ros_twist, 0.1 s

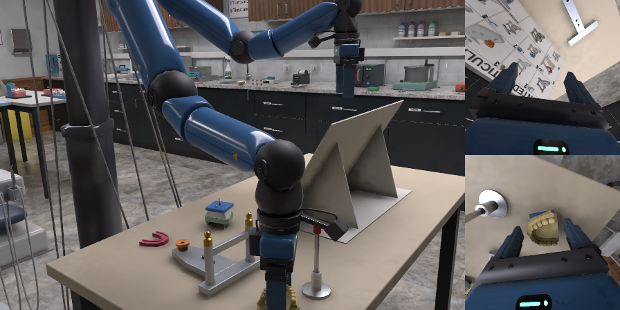R 420 -618 37, 0 0 -100, -15 -99 0, 82. L 625 -39 301, 0 0 -100, 0 100 0, 94. Base. Camera 395 -1234 439, -7 97 -25, 100 6 -4

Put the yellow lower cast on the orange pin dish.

right_twist: {linear: {x: -0.001, y: -0.002, z: -0.009}, angular: {x: 0.00, y: 0.00, z: 0.00}}
right_gripper: {position: 0.042}
left_twist: {linear: {x: 0.000, y: 0.000, z: 0.000}, angular: {x: 0.00, y: 0.00, z: 0.00}}
left_gripper: {position: 0.094}
cmd_vel: {linear: {x: 0.000, y: 0.000}, angular: {z: 0.00}}
